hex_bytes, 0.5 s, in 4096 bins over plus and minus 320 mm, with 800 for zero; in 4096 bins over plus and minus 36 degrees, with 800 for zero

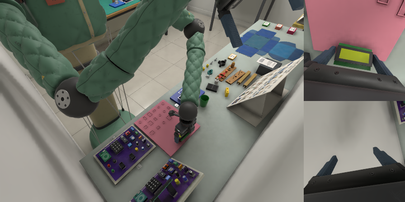R 191 157 306, 28 57 -77, -33 81 48, 110. L 126 828 458, 0 100 0, 75 0 67, 110. Camera 1649, -5 76 65, 100 6 0

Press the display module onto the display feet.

8008008008008008000007FF7FC80080880880131E
